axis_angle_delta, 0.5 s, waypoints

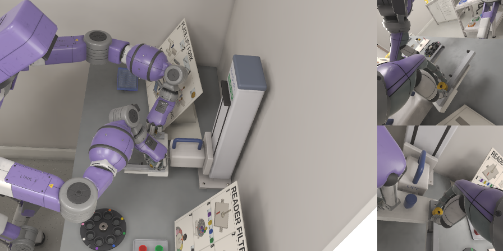R 579 -35 907, 0 0 -100, 93 -37 0, 16, tips 19 29 124, 20 63 125, 4 58 124, -10 43 56. L 579 105 908, 1 -1 -100, 46 89 0, 14, tips 16 -30 125, 27 -59 126, 6 -60 125, -10 -44 56. Base. Camera 503 -810 2026, 14 64 -76, 99 -5 14

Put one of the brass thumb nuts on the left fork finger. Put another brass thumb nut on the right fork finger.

right position: 0.1 0.3 -0.2; rotation: 0.00 0.01 1.00 45.2; gripper: 2.6; thumb: -0.1 -0.5 -0.1; index: -0.1 0.7 0.0; middle: -0.1 0.8 0.0; ring: 0.0 -0.1 0.2
left position: 0.0 0.1 -0.2; rotation: 0.01 0.01 1.00 44.8; gripper: 2.6; thumb: 0.0 0.7 0.0; index: -0.1 -0.9 0.0; middle: 0.1 -0.9 0.0; ring: 0.0 0.1 0.2
base: 0.0 0.0 0.0
